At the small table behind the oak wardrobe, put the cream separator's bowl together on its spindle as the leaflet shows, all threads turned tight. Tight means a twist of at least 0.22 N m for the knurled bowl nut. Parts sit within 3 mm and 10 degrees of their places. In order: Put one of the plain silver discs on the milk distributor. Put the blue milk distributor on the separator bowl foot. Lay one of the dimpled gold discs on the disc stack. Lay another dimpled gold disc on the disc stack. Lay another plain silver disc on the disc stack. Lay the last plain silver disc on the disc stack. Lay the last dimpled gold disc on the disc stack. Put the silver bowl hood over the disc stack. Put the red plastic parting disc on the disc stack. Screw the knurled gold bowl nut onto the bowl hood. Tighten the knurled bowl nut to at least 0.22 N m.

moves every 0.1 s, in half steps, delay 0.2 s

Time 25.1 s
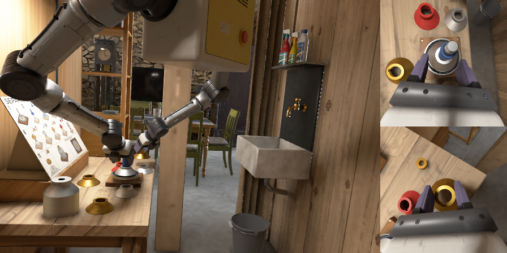C509 R443581575444572541559500581045e535502574 L438579506498576565600500503061e393505421

R490438406500450500500 L504506427480444494500
R490444404500450500500 L506508442486464496500
R489448401500448500500 L507508459494486499500
R488452398498448499500 L503506481499496502500
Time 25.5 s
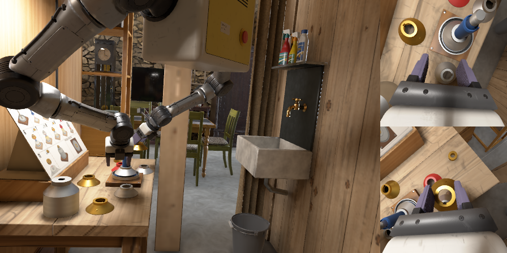C509 R441568557434572522531500595045e536495578 L438579493480584550592499538061e396511413

R489460394497450501500 L501502494
R488472391499452502500e452488505
R490486392500458500500
R491510412500472500500
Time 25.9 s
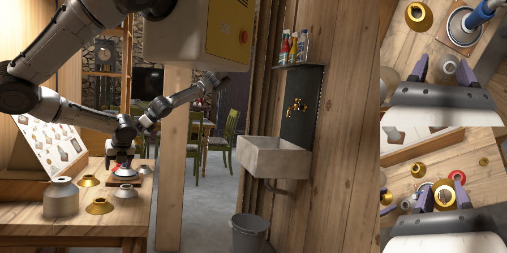C509 R439558532431572492489500599045e529491581 L439580489478585548591500541061e396512411

R495534436498486499500
R498546466
R500546488500498500500
R500534500
